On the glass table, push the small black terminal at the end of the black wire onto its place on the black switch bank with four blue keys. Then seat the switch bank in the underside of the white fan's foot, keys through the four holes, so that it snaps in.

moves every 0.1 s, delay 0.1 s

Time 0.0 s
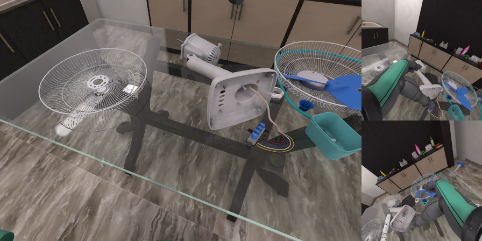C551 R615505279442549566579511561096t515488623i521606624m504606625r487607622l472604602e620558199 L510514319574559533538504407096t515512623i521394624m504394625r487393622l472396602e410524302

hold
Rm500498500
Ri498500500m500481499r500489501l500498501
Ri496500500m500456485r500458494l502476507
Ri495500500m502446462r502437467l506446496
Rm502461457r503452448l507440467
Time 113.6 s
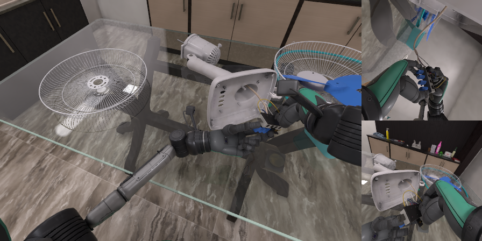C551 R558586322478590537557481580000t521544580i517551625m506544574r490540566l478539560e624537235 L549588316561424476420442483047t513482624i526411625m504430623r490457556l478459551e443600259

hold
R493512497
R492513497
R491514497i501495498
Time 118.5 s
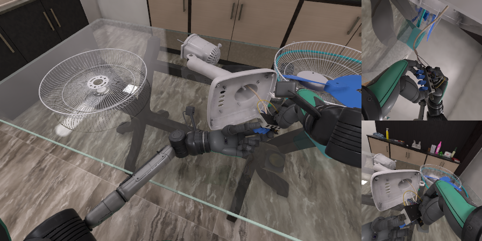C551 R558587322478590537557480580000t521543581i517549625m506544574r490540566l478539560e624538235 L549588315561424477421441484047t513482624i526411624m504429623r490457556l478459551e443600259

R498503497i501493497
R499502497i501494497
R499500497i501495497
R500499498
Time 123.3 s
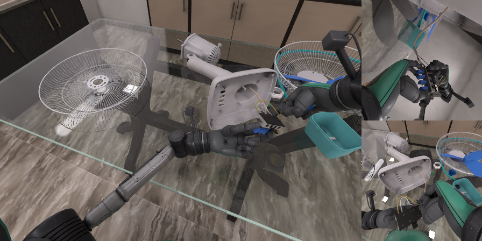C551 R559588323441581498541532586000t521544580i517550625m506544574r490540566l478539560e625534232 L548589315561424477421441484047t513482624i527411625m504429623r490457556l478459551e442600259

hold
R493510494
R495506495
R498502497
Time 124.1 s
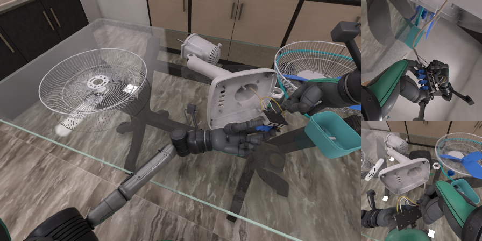C551 R561584323441581496540533585000t521544580i517551625m506544574r490540566l478539560e625533231 L549586315560424475420443483047t514482624i527411625m505430623r490457556l478459551e443600259

R507491501
R508488503
R509485504i499503500 Lt506459485i495539493m500512497
R510484504i501494499
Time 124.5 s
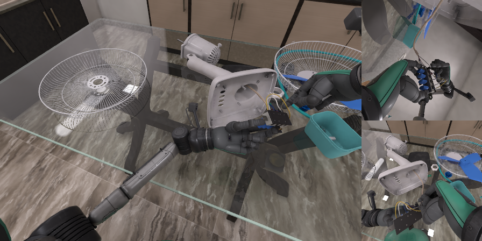C551 R564580324441581495540534585000t521544580i516556627m506544574r490540566l478539560e626532230 L550585315558423474419445483045t512481624i527410625m506432622r490457556l478459551e444600260

R510485505i501493498
R509488505 Lt509459485i493540493m500503500
R508491504i500498499
R504494502i500499500
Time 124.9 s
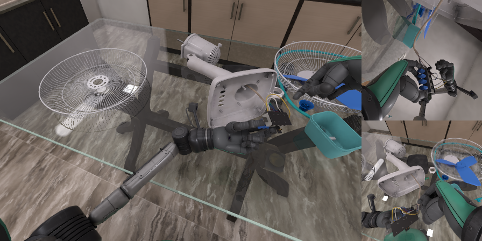C551 R568574326441581495540534585000t521544580i517549625m506544574r490540566l478539560e626531230 L550585315558423473418445483041t511480624i528410625m505438621r490457556l478459551e445600260

Ri500498500
Ri500499500
R500500500 Lt510460484i493541492
hold
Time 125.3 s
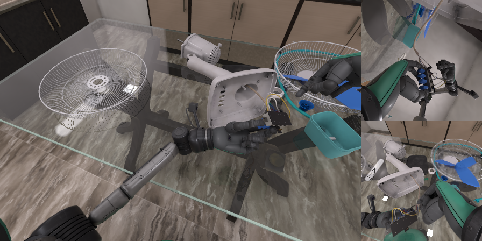C551 R569573326441581495540534585000t521544580i517548624m506544574r490540566l478539560e626531230 L550585315558423473418445483041t512480624i528410625m505438622r490457556l478459551e445600260

hold
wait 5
Lm500501500
hold
hold
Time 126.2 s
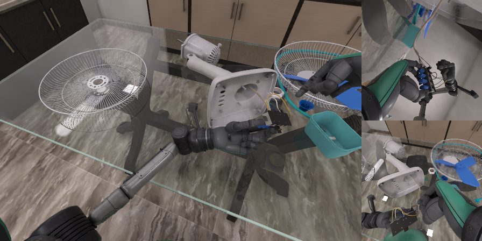C551 R569573326441581495540534585000t521544580i517548625m506544574r490540566l478539560e626531230 L550585315558423473418445483041t513480624i527409625m505438622r490457556l478459551e445600260

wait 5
Lt510460484
hold
hold
hold
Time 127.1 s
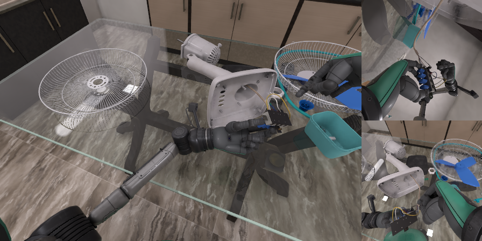C551 R569573326441581495540534585000t521544580i517548625m506544574r490540566l478539560e626531230 L550585315558423473418445483041t515480624i527409625m505438622r490457556l478459551e445600260

hold
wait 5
Lt507459484m501500500
hold
hold
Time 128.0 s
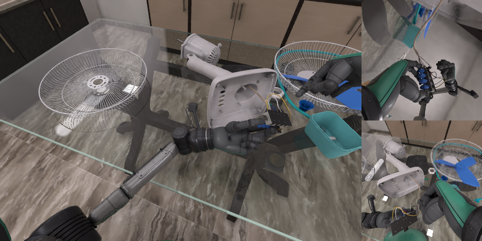C551 R569573326441581495540534585000t521544580i517548625m506544574r490540566l478539560e626531230 L550585315558423473418445483041t515480624i527409625m505438622r490457556l478459551e445600260

hold
hold
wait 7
Rt500500505i499506502m500500502
Rt499495524i500521505m499502518
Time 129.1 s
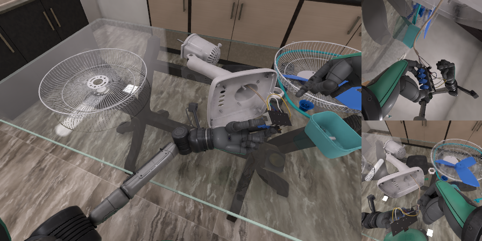C551 R569573326441581495540534585000t521544580i517548625m506544574r490540566l478539560e626531230 L550585315558423473418445483041t514480624i527409625m506438622r490457556l478459551e445600260

Rt496474541i501539504m499522541
Rt495452536i505546499m500544544
Rt496451517i506534496m501552529l501500500
Rt499473502i504515497m501535509 Lt509460484i494541492m500500501
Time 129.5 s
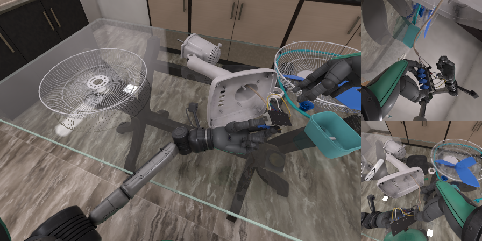C551 R569573326441581495540534585061t516509625i520593628m505575622r490540566l478539560e626531230 L550585315558423473418445483041t514480624i527409625m506438622r490457556l478459551e445600260

Rt500488498i503508498m501519500
Rt500495498m500510499
Ri501503499
Rm500503500
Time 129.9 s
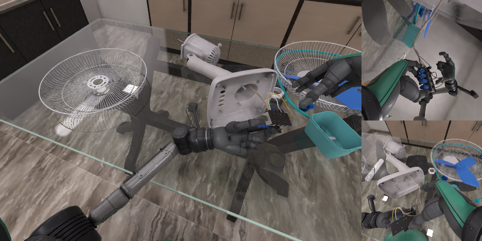C551 R569573326441581495540534585096t515488623i524604625m506605625r490540566l479539560e626531230 L550585315558423473418445483041t515480624i527409625m505438623r490457556l478459551e445600260

R499499498502498500500t500509501i500495500m500492500
R498498496505495498500t500514502i500488501m500487500
R496496493508493497500t500514501m500488500
R495495491510491496500t500508501i500494499m500488500
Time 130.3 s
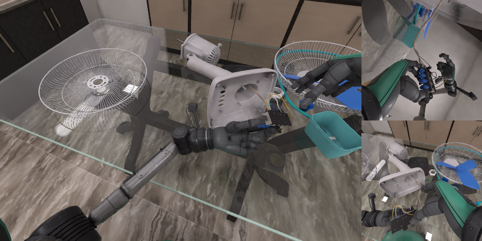C551 R568573325443582497536529589082t515498624i523594627m506595625r490540566l479539560e626531228 L550585315558423473418445483041t515480624i527409625m505438623r490457556l478459551e445600260

R494495490511489495500i500493499m500488500
R494495489512488495500t499503498i500490499m500488500
R494495489512488495500t499509499i500490499m500495500
R495494489512489495500t500511500i500495500m500496500
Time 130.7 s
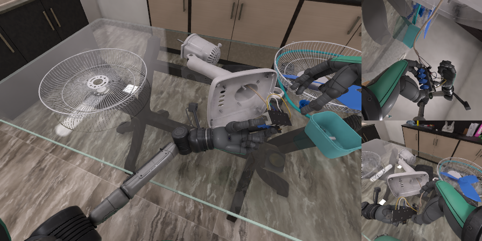C551 R566571321449586502522511597061t515506624i523584625m506581625r490540566l479539560e627531222 L550585315558423473418445483041t515480624i527409625m505438623r490457556l478459551e445600260

R493496489512489496500t500505500i500496500
R490499489513488496500t500499500i500500501m501500500
R489501489513488495500t500508499i500495500m500496499r500500499l500500499
R488502489512489495500t500502500i500499500m500499500l501500500
